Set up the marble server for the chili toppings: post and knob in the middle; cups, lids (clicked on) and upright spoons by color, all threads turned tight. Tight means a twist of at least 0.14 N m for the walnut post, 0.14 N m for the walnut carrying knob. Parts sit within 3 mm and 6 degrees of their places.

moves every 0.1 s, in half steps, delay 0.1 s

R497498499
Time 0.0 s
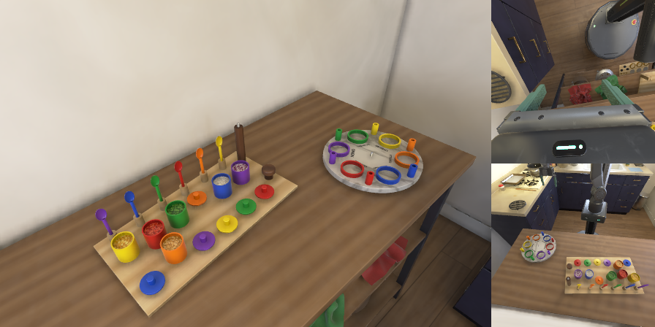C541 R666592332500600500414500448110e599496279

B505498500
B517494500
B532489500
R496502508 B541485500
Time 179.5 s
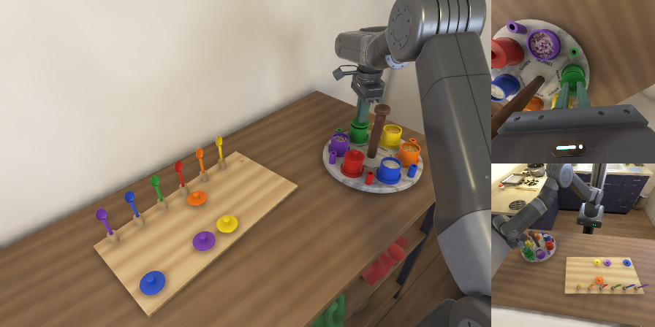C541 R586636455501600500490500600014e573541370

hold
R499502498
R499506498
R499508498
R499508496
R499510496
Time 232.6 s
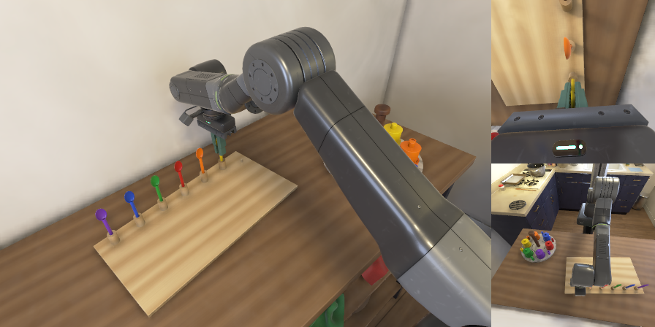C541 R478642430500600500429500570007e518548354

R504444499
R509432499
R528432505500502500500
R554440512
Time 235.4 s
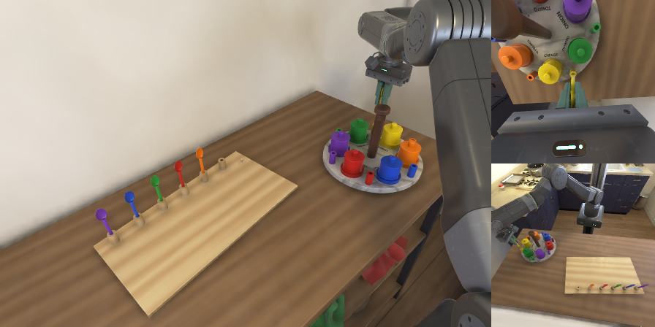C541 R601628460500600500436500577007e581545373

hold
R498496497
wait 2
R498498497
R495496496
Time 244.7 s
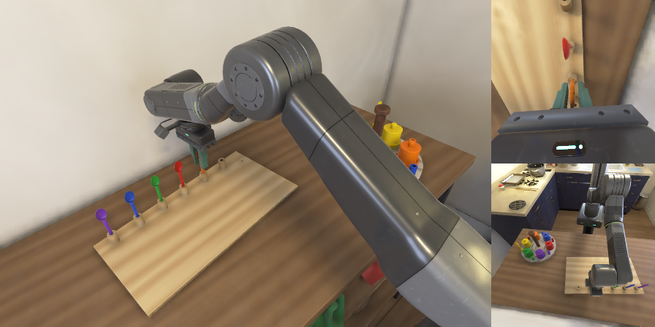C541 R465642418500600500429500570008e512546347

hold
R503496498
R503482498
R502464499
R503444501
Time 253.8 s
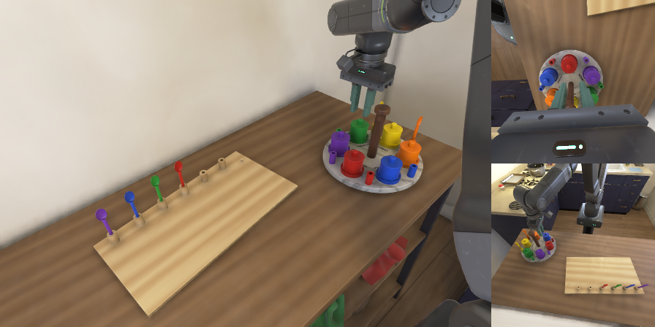C541 R568609420501600500434501575024e567510338

R394498473501498502500
R394498473
R394498476500498500500
R395498477
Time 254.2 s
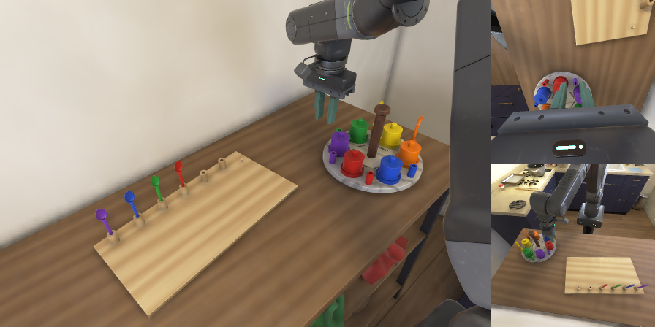C541 R545609414500600500433500574024e558508333

R393500479501498502500
R394502480499498503500
R394502480498498501500
R394502483500498500500
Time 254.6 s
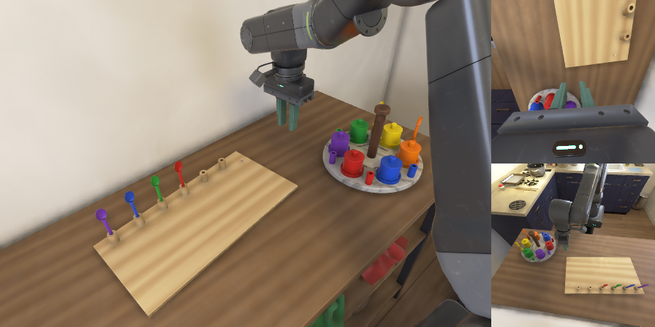C541 R521609410500600500432500573024e549510331

R394504483
R395506485501498502500
R394508487
R394510487500498500500
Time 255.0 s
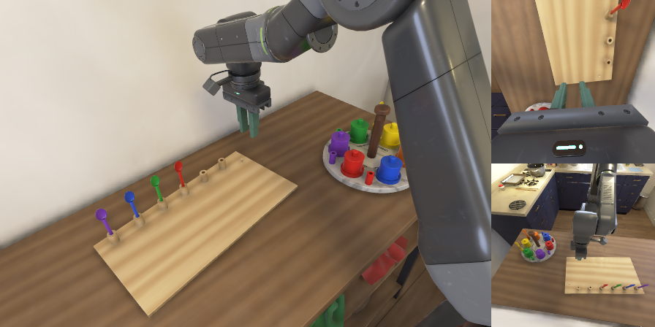C541 R498611407500600500431500572024e537514331

R394514487500496500500
R394516490
R396518494
R399522494499498503500
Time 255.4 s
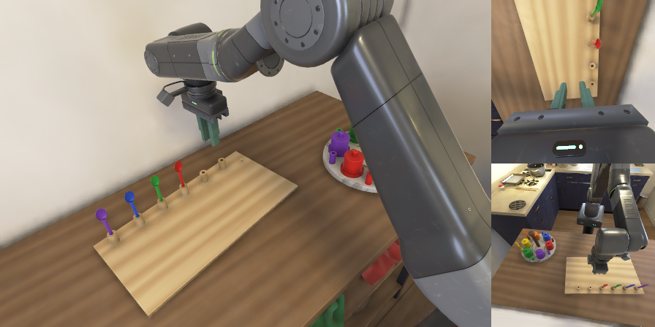C541 R474614405501600500430501571024e524522333

R406528494
R419534495
R446534498
R473528499
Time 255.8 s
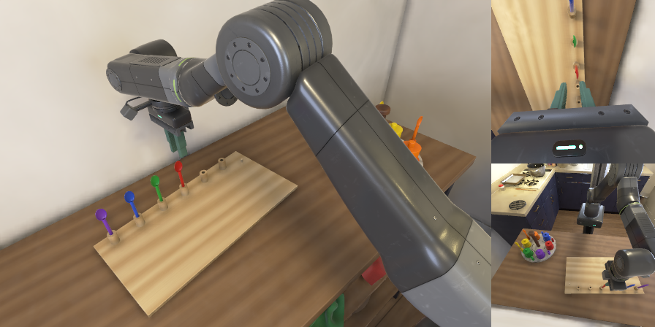C541 R454621404500600500429500570024e512534335

R493514500
R502504499
hold
hold
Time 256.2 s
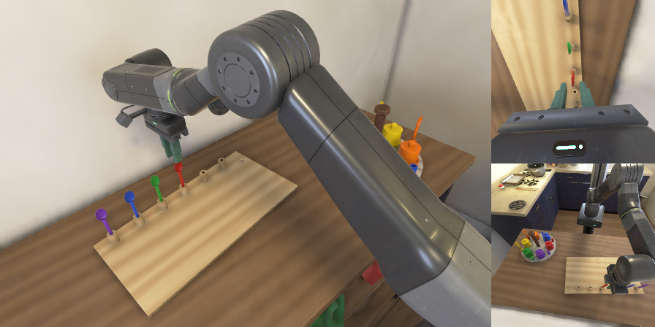C541 R452624404500600500429500570024e509538336

hold
hold
R504498499
R507498500
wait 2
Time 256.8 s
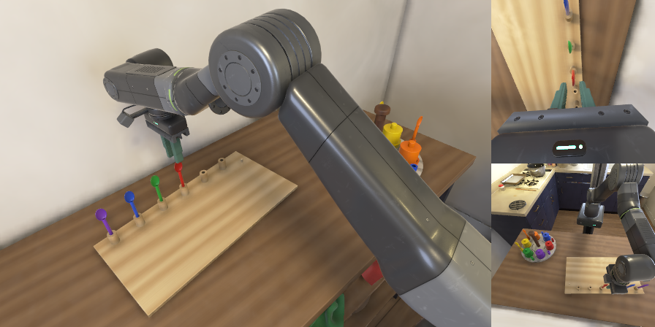C541 R453624405500600500429500570024e509538336

hold
R502518499
R502540499
R501560502
R503568501
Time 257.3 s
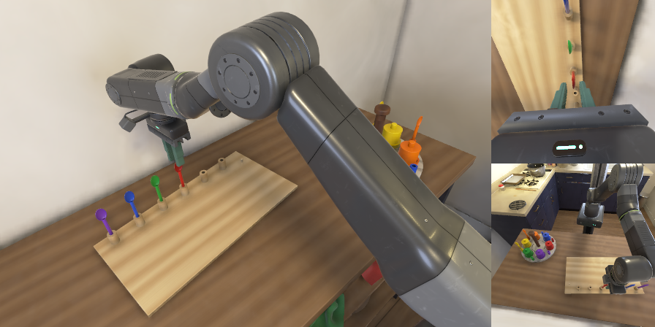C541 R453629405500600500429500570024e508539337

R503558498
R502538499
R502518499
hold
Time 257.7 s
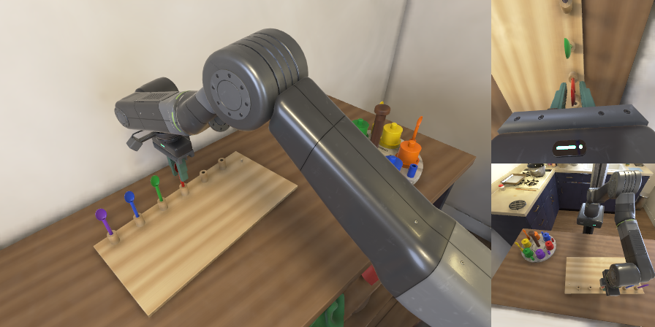C541 R452641405500600500429500570024e506544339

hold
R502498499500498500476
hold
R502498499500500500500
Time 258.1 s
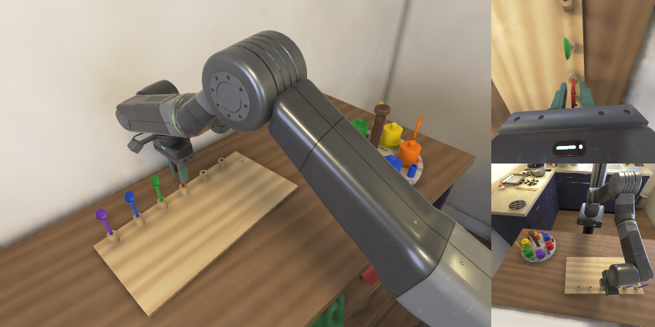C541 R453642405500600500429500570024e506544339

hold
R503494501
R503480501
R503464498
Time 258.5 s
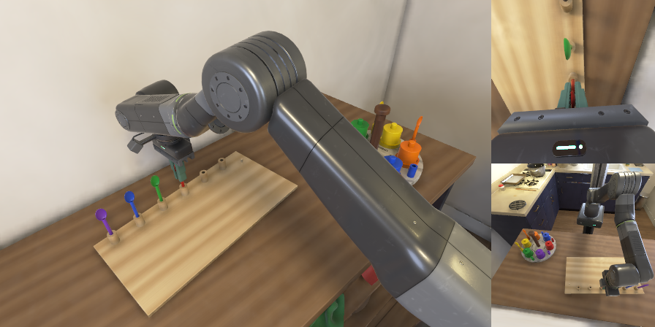C541 R452642405500600500429500570007e506544339

R503444498
R507428500
R526432499500502500500
R549444498
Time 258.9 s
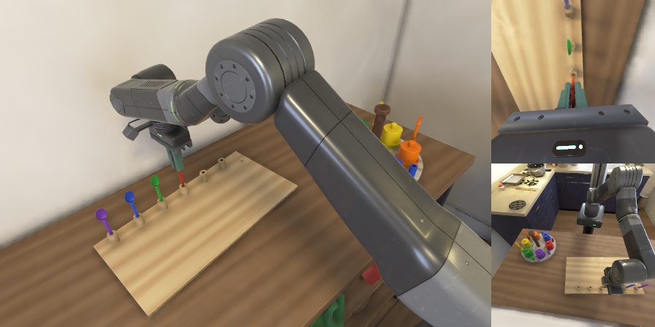C541 R453631405500600500429500570007e508540337

R574466498500502500500
R594484499
R607496497500502500500
R611498496500502500500
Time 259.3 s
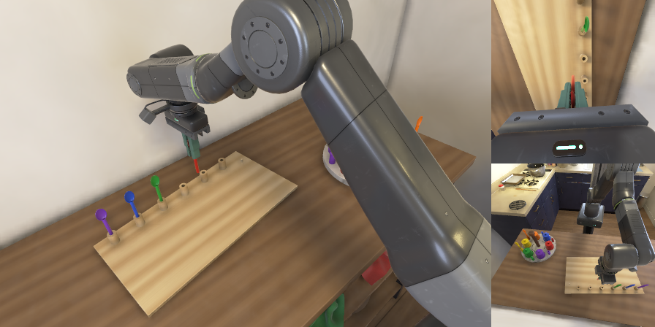C541 R468623405500600500430500571007e518528335

R614498497499504498500
R613498498
R613498498500502500500
R614498497500502500500
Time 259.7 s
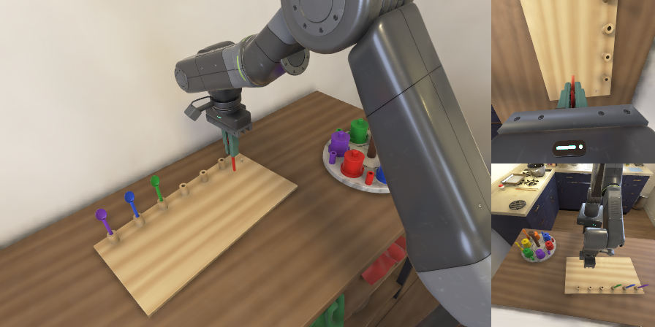C541 R492623404500600500431500573007e531518333

R614498497
R613498498502504499500
R611498496
R611498496499502498500
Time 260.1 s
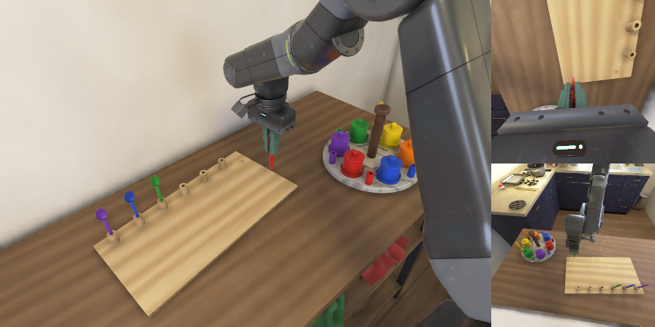C541 R517623404499600500433499574007e544512332

R611498496499502498500
R611498496
R611498496500504500500
R613498498
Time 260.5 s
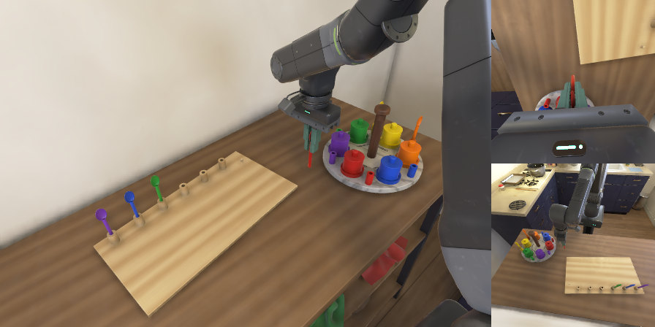C541 R541623403500600500434500575007e555508331

R611498496
R609500496501502497500
R601508496501504497500
R585516497
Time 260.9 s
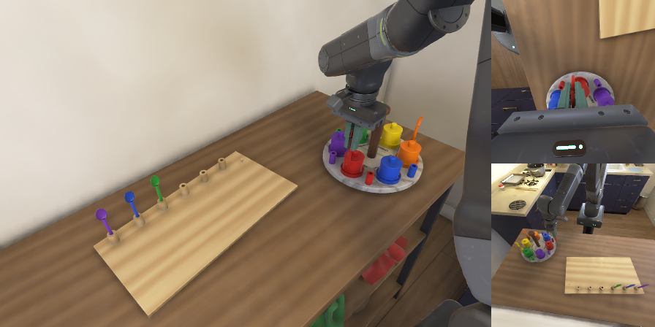C541 R566623403500600500435500576007e565506331

R557526498
R528528498
R508518497
hold
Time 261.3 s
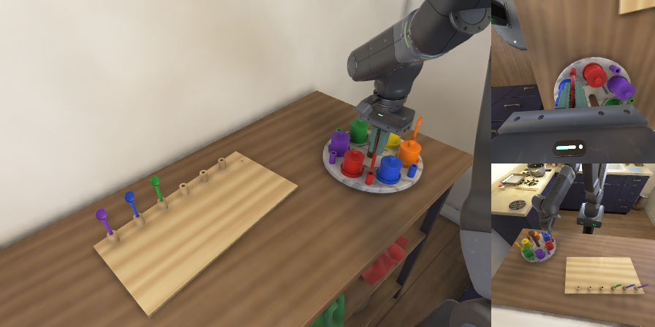C541 R579628403500600500436500577007e570507335

hold
R499498498
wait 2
R498498497
hold
